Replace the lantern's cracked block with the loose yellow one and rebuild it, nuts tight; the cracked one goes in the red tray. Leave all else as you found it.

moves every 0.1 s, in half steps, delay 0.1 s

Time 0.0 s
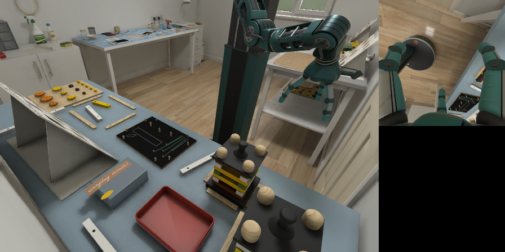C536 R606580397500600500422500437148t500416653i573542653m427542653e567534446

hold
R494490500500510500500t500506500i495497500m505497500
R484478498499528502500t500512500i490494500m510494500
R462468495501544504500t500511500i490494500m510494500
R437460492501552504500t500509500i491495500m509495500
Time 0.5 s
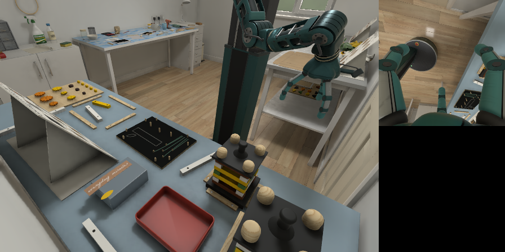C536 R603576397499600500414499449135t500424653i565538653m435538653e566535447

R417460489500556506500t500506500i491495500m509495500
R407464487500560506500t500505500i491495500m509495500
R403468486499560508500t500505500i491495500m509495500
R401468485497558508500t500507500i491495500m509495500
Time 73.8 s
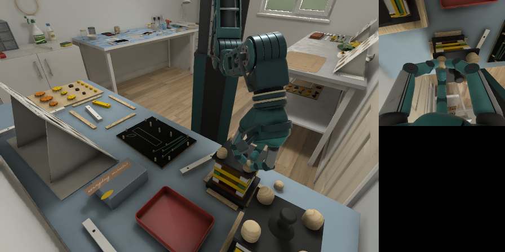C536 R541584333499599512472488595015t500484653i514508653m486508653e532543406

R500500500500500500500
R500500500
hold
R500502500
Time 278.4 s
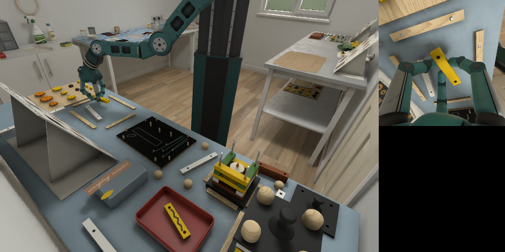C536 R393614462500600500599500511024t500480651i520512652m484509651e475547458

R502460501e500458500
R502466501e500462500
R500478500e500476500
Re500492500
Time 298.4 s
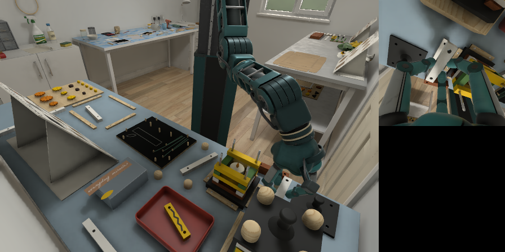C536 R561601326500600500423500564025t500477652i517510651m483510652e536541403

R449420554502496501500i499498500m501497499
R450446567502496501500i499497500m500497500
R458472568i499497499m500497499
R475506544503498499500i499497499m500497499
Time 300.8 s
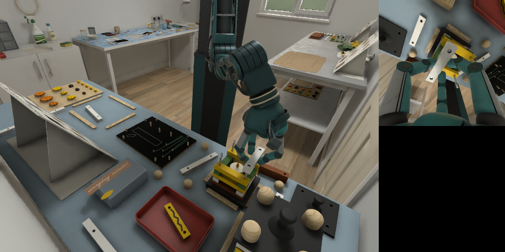C536 R545589342498600501421498561025t500477652i517510651m483510651e530549416

R501504498500502500500i500497499m500497499
R501506498i500497499m500497500
Ri500497500m500497500
R501502503i500497500m500497500
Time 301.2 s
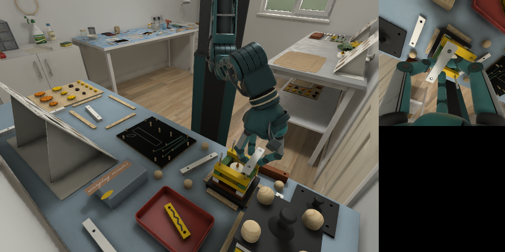C536 R545590342498600501421498562025t500477652i517510651m483510651e530549416

R501504504i500497500m500497500
R499504504i500496499m500497499
R498502499i500496499m500497499
R499502497i500496499m500497499
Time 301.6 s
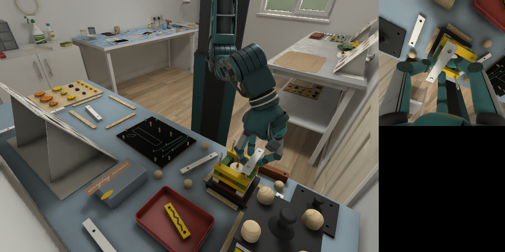C536 R545591343498600501421498562025t500477652i517510652m483510652e530550417

R499504497i500497499m500497499
R500504500i500497499m500497500
R502504501i500497500m500497500
Ri500497500m500497500
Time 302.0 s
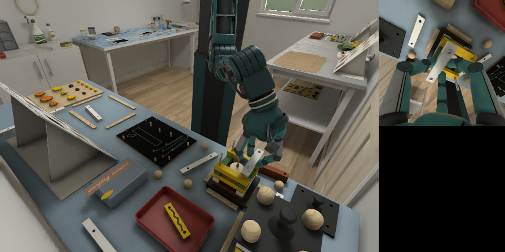C536 R545592342498600501421498562025t500477652i517510651m483510651e530550417

R500500500i500497500m500497500
Ri500496499m500497499
Ri500496499m500497499
Ri500496499m500497499
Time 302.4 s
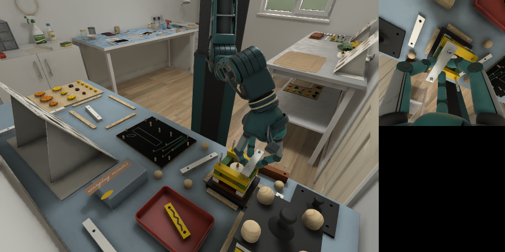C536 R545592342498600501421498562025t500477652i517510652m483510652e530550417

R500502500i500497499m500497499
R500512500i500497500m500497500
R500524500i500497500m500497500
R500530500i500497500m500497500
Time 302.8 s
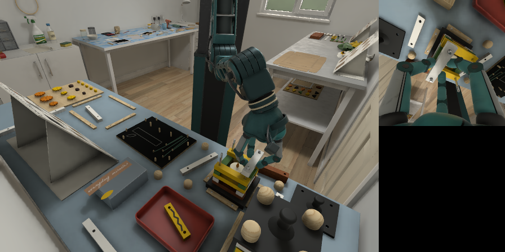C536 R545593342498600501421498562025t500477652i517510651m483510651e530550417

R500528500i500496499m500497499
R499516502i500496499m500497499
R500504500i500496499m500497499
Ri500497499m500497500
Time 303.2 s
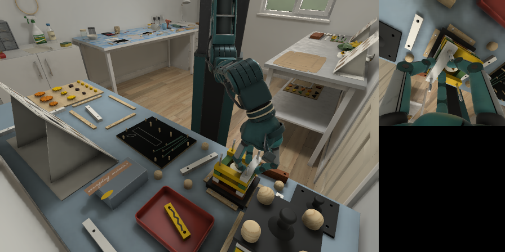C536 R545598342498600501421498562025t500477652i517510651m483510651e530550418

Ri500497499m500497500
Rt500504499i500497500m500498500
Rt500501500i500499500m500499500
Rt500499500i501500500m499500500
Rt500499500i501501500m499501500
Rt500498500i502501500m498501500
Rt500498500i503502500m497502500
Rt500494499i507504500m494504500
Rt500495500i507504501m493504501
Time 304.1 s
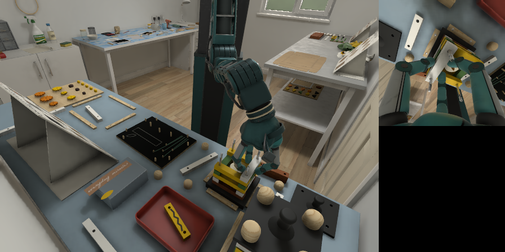C536 R545598342498600501421498562030t500474652i519511651m481511651e530550418

Ri506504501
Rm496502501
hold
hold
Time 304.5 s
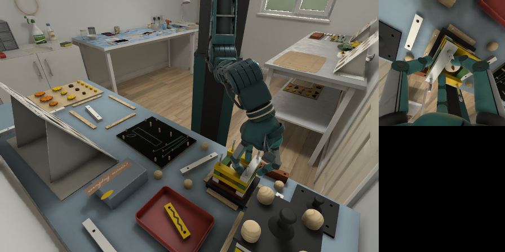C536 R545598342498600501421498562043t500469652i526515652m475515652e530550418

R500496500m498501500
R500478500m498501500
R500456500
R500442500
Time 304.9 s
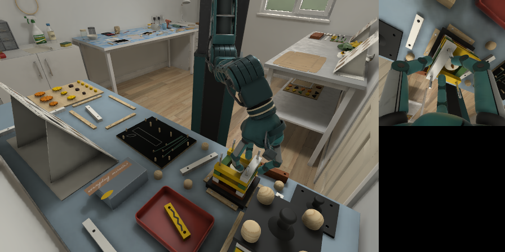C536 R545595342498600501421498562045t500469652i526515652m473516652e530550418

R501438498
R508442484
R519456466
R533496444501502498500
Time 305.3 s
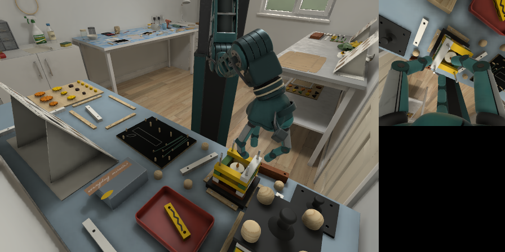C536 R546582340498600500421498562045t500469652i526515652m473516652e531548414

R547538430
R552570438500502500500
R550586456498502499500
R542596483496504499500
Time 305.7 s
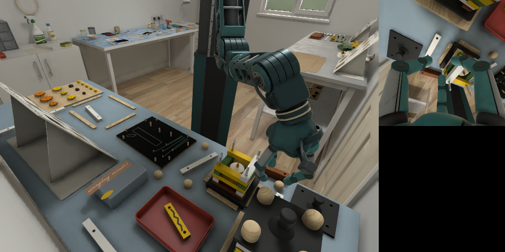C536 R555589328499600502422498563045t500469652i526515652m473516652e535541403

R532596505
R519580513496502499500
R505558510
R501532504
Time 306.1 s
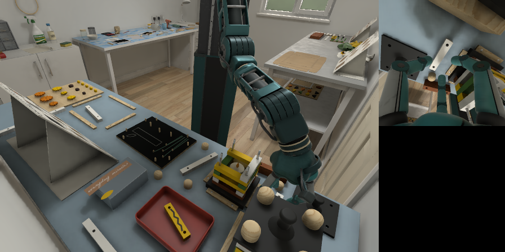C536 R562610327499600501424499565045t500469652i526515652m473516652e538540402

hold
hold
hold
R499518502
R499536502
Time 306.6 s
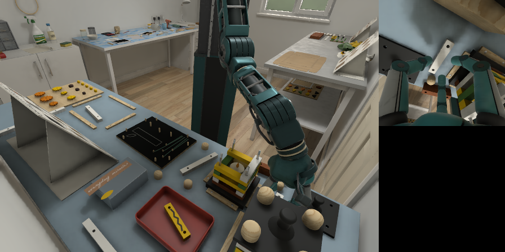C536 R562612327500600500424500565045t500469652i526515652m473516652e538541403

R500540500
R501534498
R500522500
hold
